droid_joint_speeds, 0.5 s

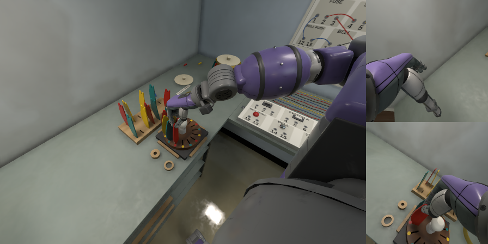R joints 98 90 -100 135 59 -35 39, 375 -238 172, 2 19 -98, 93 35 8, 0, tips 16 40 124, 17 52 126, 6 45 63, -10 43 56. L joints 100 65 -46 119 76 -100 45, 447 271 412, 0 0 -100, -100 0 0, 96, tips 15 12 123, 21 -106 124, 4 -106 125, -13 -107 122. Torso joints 490. Base. Head -41 49. Camera 112 -50 558, 49 -42 -76, -65 -76 0

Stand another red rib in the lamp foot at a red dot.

[-0.04, -0.02, -0.02, -0.04, -0.04, 0.04, 0.02, 1.00, 0.000, 0.000, 0.000, 0.000, 0.000, 0.000, 0.000, 0.000, 0.000, 0.000, 0.000, 0.000, 0.00, 0.00, 0.00, 0.00, 0.00, 0.00, 0.00, 0.00, 0.000, 0.000, 0.000, 0.000, 0.000, 0.000, 0.000, 0.000, 0.000, 0.000, 0.000, 0.000, 0.000, 0.000, 0.000, 0.000, 0.00, 0.00]
